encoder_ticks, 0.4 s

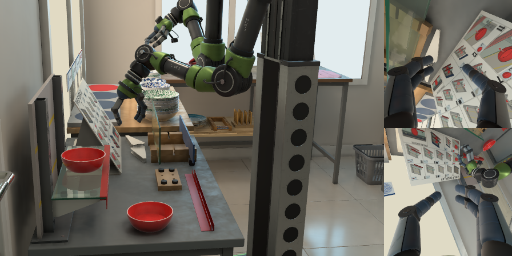R joints 86 -6 139 55 -107 -146, 275 -432 365, 64 55 -53, -46 83 31, 25, tips 0 -22 145, 12 21 146, -12 20 146. L joints -53 10 92 -32 -81 -108, 417 -156 127, 0 -17 -98, 96 27 -5, 56, tips 0 37 145, 12 -36 146, -12 -36 147. Torso joints 736. Base. Camera 730 1550 591, -30 -91 -28, -95 30 2
3030,1979,3629,2668,830,381,25,0,-22,145,12,21,146,-12,20,146,1446,2164,3095,1688,1132,817,56,0,37,145,12,-36,146,-12,-36,147,736,0,0,2048

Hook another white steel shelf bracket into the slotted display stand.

3030,1979,3629,2669,830,381,25,0,-22,145,12,21,146,-12,20,146,1401,2178,2932,1756,1376,752,57,0,38,145,12,-37,147,-12,-37,147,736,0,0,2048
